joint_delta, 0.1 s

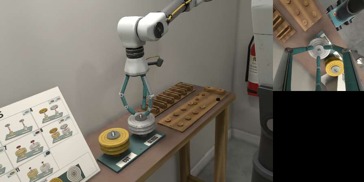R joints 90 15 -107 114 82 -74 -18, 439 83 108, 0 0 -100, -47 88 0, 43, tips 0 -28 199, 24 14 199, -24 14 199. Torso joints 478. Base. Camera -159 565 515, 72 -57 -39, -65 -75 -10

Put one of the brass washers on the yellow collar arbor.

R523589506568509489589491t500504500i496498500m504498500 B500500500
